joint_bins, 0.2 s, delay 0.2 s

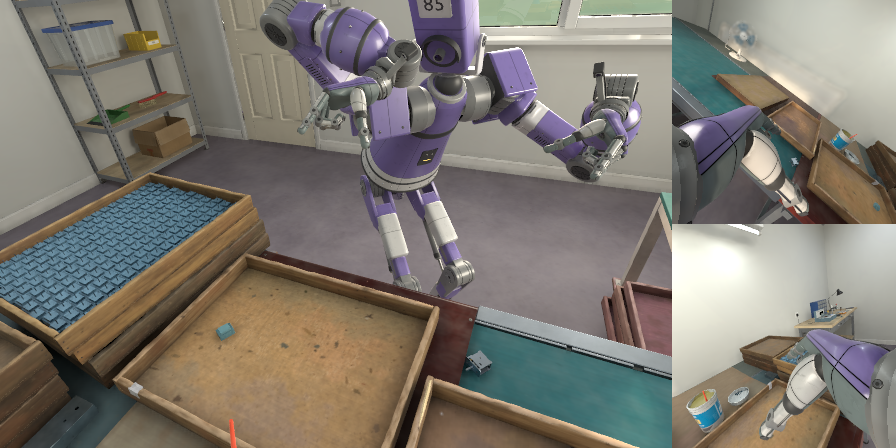R joints 49 140 16 144 84 -106 171, 358 -391 1150, 63 -47 -62, -38 -88 28, 72, tips 15 -12 123, 15 106 124, 6 44 74, -10 40 67. L joints 79 35 -13 128 71 -80 81, 487 50 1054, -5 -89 -46, -100 3 6, 72, tips 15 12 123, 15 -106 124, 6 -44 75, -10 -40 66. Torso joints 301. Camera 996 -581 1407, -80 22 -56, 32 94 -8

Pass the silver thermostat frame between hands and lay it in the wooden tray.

125 128 126 130 126 128 131 190 128 128 128 128 128 128 128 128 128 128 128 128 126 134 126 132 128 134 130 190 128 128 128 128 128 128 128 128 128 128 128 128 114
